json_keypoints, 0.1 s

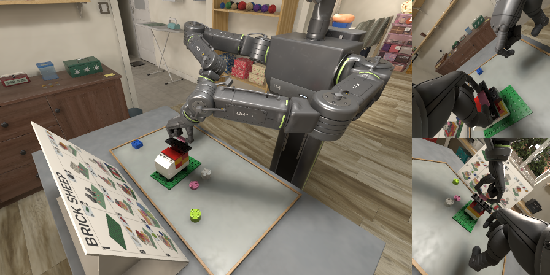R 460 -157 139, 0 0 -100, 98 21 0, 27, tips 13 12 90, 13 67 92, 5 37 62, -9 34 56, -18 33 50. L 583 -88 134, 1 0 -100, -27 96 0, 17, tips 14 -19 91, 14 -58 92, 6 -37 53, -8 -35 48, -18 -34 43. Base. Camera 864 376 535, -52 -62 -59, -77 63 1
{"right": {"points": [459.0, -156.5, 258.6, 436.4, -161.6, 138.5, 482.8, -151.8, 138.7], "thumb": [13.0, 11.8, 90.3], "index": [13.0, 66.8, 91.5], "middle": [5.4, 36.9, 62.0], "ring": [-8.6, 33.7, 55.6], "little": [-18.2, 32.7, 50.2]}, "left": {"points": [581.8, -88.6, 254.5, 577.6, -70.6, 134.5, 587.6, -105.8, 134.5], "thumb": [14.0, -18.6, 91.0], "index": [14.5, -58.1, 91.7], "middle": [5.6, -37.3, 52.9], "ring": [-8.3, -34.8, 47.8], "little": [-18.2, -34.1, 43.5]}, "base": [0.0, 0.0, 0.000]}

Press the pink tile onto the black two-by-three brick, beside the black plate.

{"right": {"points": [459.2, -156.5, 258.5, 436.4, -161.7, 138.5, 483.2, -151.8, 138.6], "thumb": [12.9, 11.8, 90.3], "index": [12.6, 66.6, 91.7], "middle": [5.5, 36.9, 62.1], "ring": [-8.7, 33.7, 54.7], "little": [-17.9, 32.7, 50.2]}, "left": {"points": [564.6, -105.5, 236.7, 561.9, -94.5, 116.7, 566.3, -115.2, 116.6], "thumb": [14.6, -22.0, 89.1], "index": [15.3, -52.0, 89.7], "middle": [5.6, -37.4, 52.9], "ring": [-8.3, -34.9, 47.5], "little": [-17.9, -34.1, 43.5]}, "base": [0.1, 0.0, 0.000]}
